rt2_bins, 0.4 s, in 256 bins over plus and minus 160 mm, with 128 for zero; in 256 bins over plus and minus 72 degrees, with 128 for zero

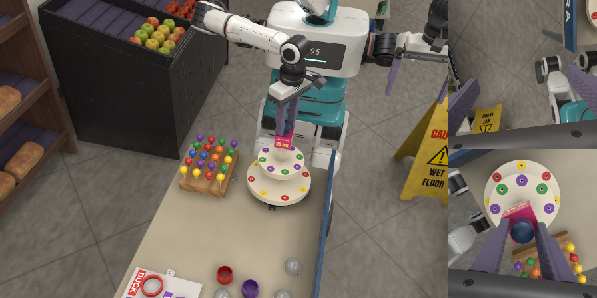R 436 -37 240, 0 0 -100, 83 -55 0, 39. L 340 300 353, 0 0 -100, 0 -100 0, 128. Base. Camera 1386 25 1027, -71 -19 -68, -25 97 0

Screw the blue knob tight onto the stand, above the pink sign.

0 128 128 127 128 128 208 177 128 128 128 128 128 128 0 128 128 128
